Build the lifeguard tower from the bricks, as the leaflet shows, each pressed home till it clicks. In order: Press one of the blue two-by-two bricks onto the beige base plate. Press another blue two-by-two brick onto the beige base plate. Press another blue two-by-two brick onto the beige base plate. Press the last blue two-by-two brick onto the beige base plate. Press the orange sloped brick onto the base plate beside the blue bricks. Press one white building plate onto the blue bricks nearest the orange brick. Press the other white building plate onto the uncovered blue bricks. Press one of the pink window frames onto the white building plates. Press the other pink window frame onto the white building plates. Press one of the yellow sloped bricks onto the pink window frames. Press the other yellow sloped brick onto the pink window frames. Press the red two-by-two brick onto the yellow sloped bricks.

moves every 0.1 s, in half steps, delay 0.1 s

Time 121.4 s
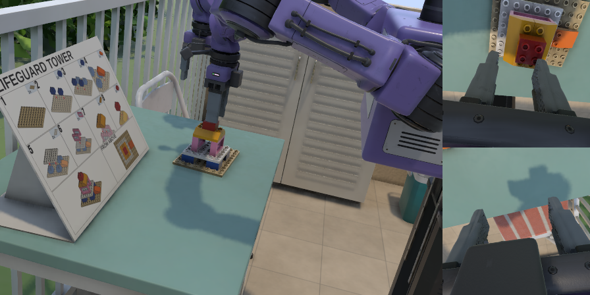C524 R498592567500600500405500530074e575518593 L512596513499600500530500595042e517519432

L534448399
L529462419499500498500
L518480451
L509492475
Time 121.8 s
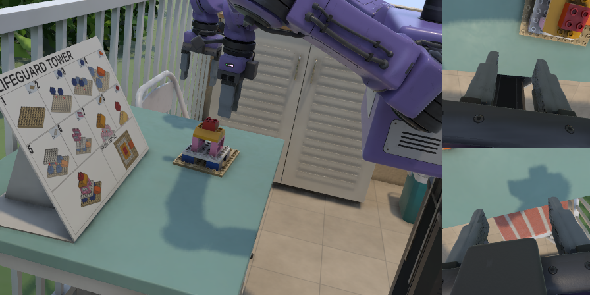C524 R498592567500600500405500530074e575518593 L518586497499600501530499595042e519511415

hold
hold
hold
hold
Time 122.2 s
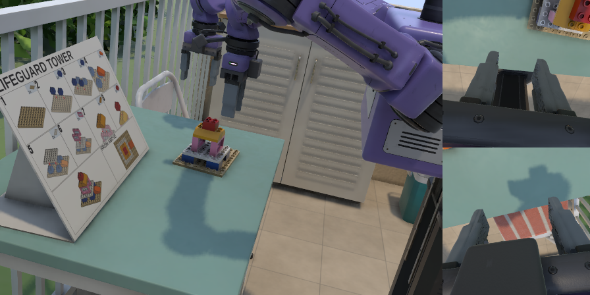C524 R498592567500600500405500530074e575518593 L519585494500600500530500595042e520510412

hold
hold
hold
hold
